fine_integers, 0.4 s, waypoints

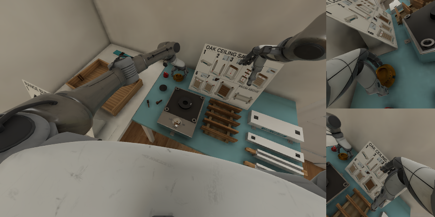R 541 -279 316, 0 0 -100, 100 0 0, 104, tips 9 -10 133, 25 112 135, 7 113 135, -11 113 131. L 750 3 31, 0 0 -100, -13 99 0, 75, tips 11 -5 134, 25 -96 136, 6 -97 135, -10 -44 72. Base. Head 10 62. Camera 120 9 665, 46 8 -88, 18 -98 0
54080,-27891,31563,-22191,-22222,-29,10370,877,-988,13310,2488,11225,13492,650,11254,13532,-1137,11308,13135,75010,290,3054,-2090,31337,73,7480,1120,-544,13384,2539,-9625,13589,643,-9662,13534,-1031,-4378,7158,0,0,0,1764,10815

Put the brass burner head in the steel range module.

54078,-27898,31564,-22199,-22229,-11,10370,878,-985,13311,2491,11222,13493,654,11251,13532,-1140,11305,13136,75021,328,3059,-2092,31340,75,6356,1223,-1310,13384,2539,-9125,13489,643,-8994,13534,-1029,-4378,7166,-2,0,2,1783,10814
